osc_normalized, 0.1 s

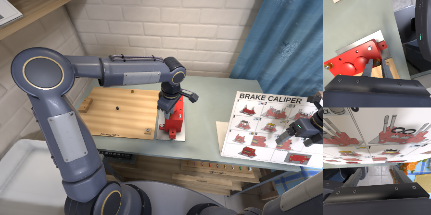R 383 -420 967, 0 1 -100, 12 -99 -1, 92. L 421 59 966, 0 1 -100, -93 37 0, 25. Base. Head 12 50. Camera 48 15 1461, 62 13 -77, 20 -98 0

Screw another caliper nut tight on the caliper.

[0.000, 0.000, 0.000, 0.000, 0.000, 0.000, -0.67, 0.000, 0.000, 0.003, 0.003, 0.002, 0.346, 0.55, 0.000, 0.000, 0.000, 0.000, 0.000]
